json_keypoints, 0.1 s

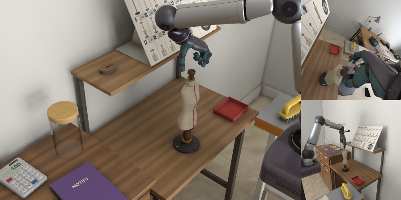R 504 40 379, 0 0 -100, -37 -93 0, 62, tips 12 8 124, 25 84 126, 5 85 125, -10 41 61, -21 40 55. Base. Camera -147 976 1070, 54 -59 -60, -74 -67 0
{"arm": {"points": [503.5, 40.2, 498.6, 519.0, 77.7, 378.4, 488.4, 1.7, 378.7], "thumb": [11.7, 7.6, 123.9], "index": [24.7, 84.1, 125.6], "middle": [5.3, 85.1, 124.8], "ring": [-10.0, 40.7, 60.8], "little": [-21.5, 39.6, 55.0]}, "base": [0.0, 0.0, 0.000]}

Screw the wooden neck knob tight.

{"arm": {"points": [479.6, 38.0, 528.9, 492.7, 81.4, 408.7, 466.8, -6.6, 409.1], "thumb": [14.2, 3.1, 124.6], "index": [24.4, 89.6, 125.4], "middle": [6.3, 90.0, 125.1], "ring": [-10.0, 40.7, 62.8], "little": [-21.5, 39.6, 57.0]}}
